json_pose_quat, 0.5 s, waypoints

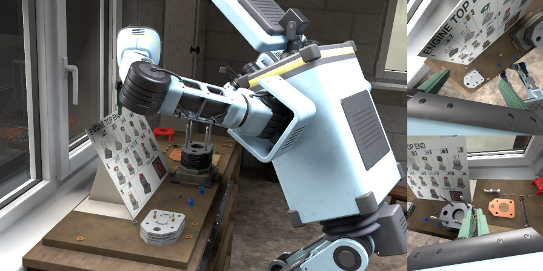R 482 -113 263, 52 49 -70, 69 -72 0, 10. L 439 327 342, -1 0 -100, -51 -86 0, 110. Base. Camera -434 1259 665, 54 -79 -29, -81 -58 7
{"right": {"position": [0.482, -0.113, 0.263], "rotation": [0.143, -0.854, -0.345, -0.362], "gripper": 0.010}, "left": {"position": [0.439, 0.327, 0.342], "rotation": [0.002, 0.965, -0.264, -0.003], "gripper": 0.110}, "base": [0.000, 0.000, 0.000]}

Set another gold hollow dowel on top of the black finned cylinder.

{"right": {"position": [0.416, 0.001, 0.273], "rotation": [0.163, -0.837, -0.387, -0.352], "gripper": 0.000}, "left": {"position": [0.439, 0.328, 0.341]}}
